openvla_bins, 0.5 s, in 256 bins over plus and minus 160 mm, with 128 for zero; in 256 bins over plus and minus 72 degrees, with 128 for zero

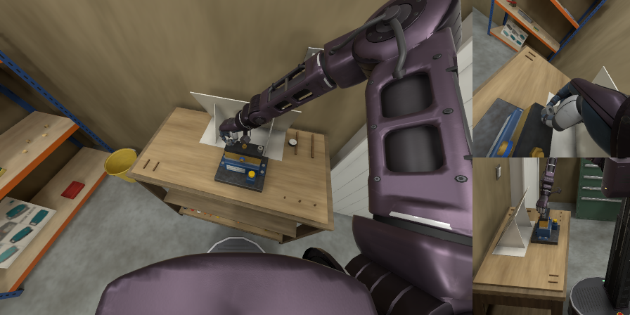R -27 -59 585, 0 55 84, -89 -38 25, 5, tips 13 27 104, 13 52 105, 6 37 60, -8 33 54, -18 33 48. Base. Head 0 57. Camera 654, 0 -54 -84

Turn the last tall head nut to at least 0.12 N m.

128 128 127 128 136 140 0 128 128 128 128 128 128 128 128 125 128 128 126 128 128 126 128 128 128 128 128
